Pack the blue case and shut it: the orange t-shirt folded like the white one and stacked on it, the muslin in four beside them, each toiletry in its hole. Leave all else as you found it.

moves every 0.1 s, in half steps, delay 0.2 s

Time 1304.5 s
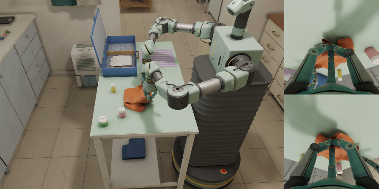C542 R502736544494599489531492405003t500495648i508507648m490508648e533667614 L507736506493599510479509403002t500506648i508494648m492494648e540670436

R467444500 L454446495499500494500
R465442499501500494500 L452442494500500493500
R463438498500500496500 L454438495
R463436498 L455436496
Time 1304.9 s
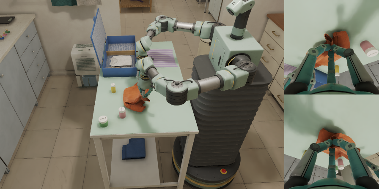C542 R497729544498599489531490405003t500495648i508507648m490508648e532663612 L500729505497599510479509403002t500506648i508494648m492494648e538666439

R465436499 L460436496
R467436500 L464436497500500500500
R469440500 L470440495
R472444499 L475444499t500487494
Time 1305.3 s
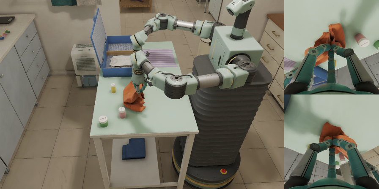C542 R491719544500599489531490405003t500495648i508507648m490508648e531657608 L493719505499599510479510403002t500506648i508494648m492494648e537660443

R478452498 L480452497
R484460499 L485460498
R490474501 L492474497
hold
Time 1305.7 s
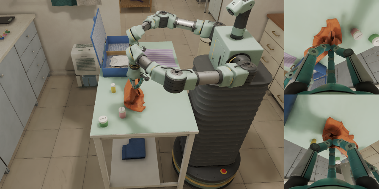C542 R486710544500599489531490405003t500495648i508507648m490508648e531653605 L488711504499599510479510403002t500506649i508494648m492494648e536655447

R500494500
hold
hold
hold
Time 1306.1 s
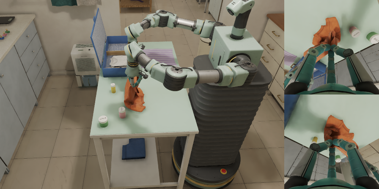C542 R484707544500599489531490405003t500495648i508507648m490508648e530651604 L486708504499599510479510403002t500506649i508493649m492493648e536653448

hold
R506484501 L506484501
R511470502498500499500 L509470501503500499500
R515456502 L513456501504500500500
R520446503496500500500 L519448500504500500500
R524440503496500500500 L525440501504500500500
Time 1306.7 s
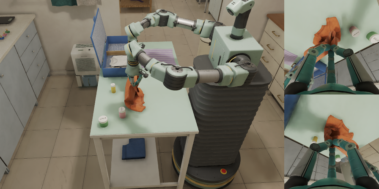C542 R485705544500599489531489405003t500495648i508507648m490508648e531650604 L487705504499599511479511403002t500506649i508493649m492493648e536652448

R528436504493500500500 L529436502504500500500
R533432504493500500500 L534432502507500500500
R540430504493500500500 L539430501507500500500
R546430505494500499500 L546430502507500500500
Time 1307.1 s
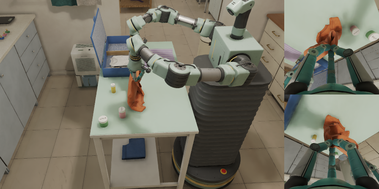C542 R488696544500599486531486406003t500495648i508507648m490508648e532645606 L490696505499599514479513403002t500506649i508493649m492493648e538647445

R551432506492500497500 L550432503507500500500
R558438505491498499500 L556436504509500501500
R562442506489500498500 L562442503512500500500
R571446507488500497500 L571446504514500500500
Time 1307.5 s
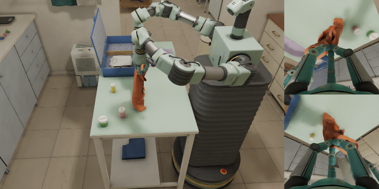C542 R495685545501598482531482406003t500495648i508507648m490508648e536638611 L497685505499598518479517404002t500506649i508493649m492493649e541640441

R580450508484500495500 L581450503515500498500
R591452509482500496500 L591454505518500497500
R600456510480500495500 L601456504519500496500
R607462510480500495500e541492563 L607464506521500497500
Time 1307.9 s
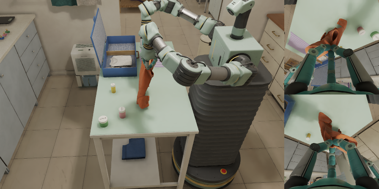C542 R506677545502597475530475408003t500495648i508507648m490508648e540634618 L508677506499597525479525405002t500506649i508493649m492493649e546635434

R609470511480500495500 L609468507521500497500
R605480509484500495500 L606480507518500497500
R601486509487500494500 L600486506514500497500
R595494507 L594494504508500495500
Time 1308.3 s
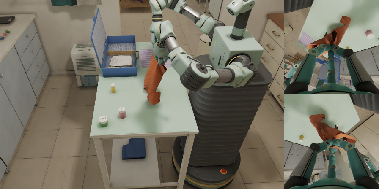C542 R523671547504593464530464411003t500495648i508507648m490508648e547632629 L525671507500593536480535409002t500506649i508493649m492493649e552634425

R588498506 L588498506
R583500507498498496500 L584500505
R578500506 L580500505502500497500
R574502506500500496500 L573502503
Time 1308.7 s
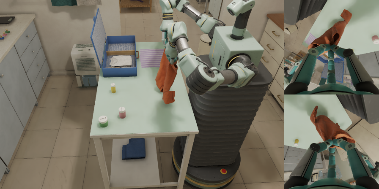C542 R538670548505591460529460413003t500495648i508507648m490508648e553632637 L540670508501591540481540410002t500506649i508493649m492493649e556633419

R568502505 L568502505500500496500
R562504503 L562504503
R556504502499500497500 L554504503
R547504504 L547506504
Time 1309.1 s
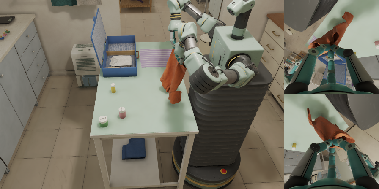C542 R550671549507591460528460413003t500495648i508507648m490508648e556631640 L552671509503591541482541411002t500506649i508493649m492493649e559631417

R541504502 L539504501
R527502503 L528502501501502498500
R516500501 L516500501
hold
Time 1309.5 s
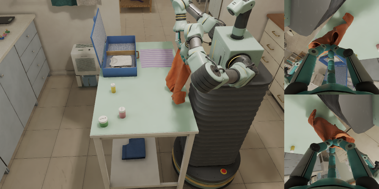C542 R557672549508591459528459413003t500495648i508507648m490508648e558630641 L559672510503591541482541410002t500506649i508493649m492493649e560630417

hold
hold
L503498499
hold
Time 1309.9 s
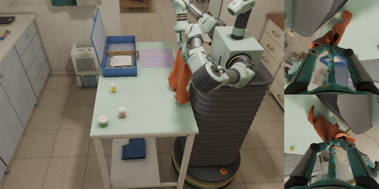C542 R558672549508591459528459413003t500495648i508507648m490508648e559630642 L560672510504591541481541411002t500506649i508493649m492493649e560630417

R503498499
hold
hold
hold
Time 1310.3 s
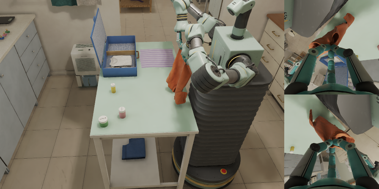C542 R558672549508591459528459413003t500495648i508507648m490508648e559630642 L560672510504591541481541411002t500506649i508493649m492493649e560630417

hold
hold
hold
hold
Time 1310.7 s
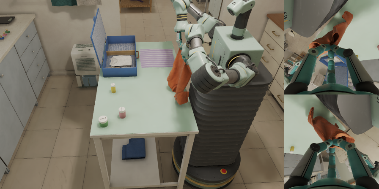C542 R558672549508591459528459413003t500495648i508507648m490508648e559630642 L560672510504591541481541411002t500506649i508493649m492493649e560630417

hold
hold
hold
hold
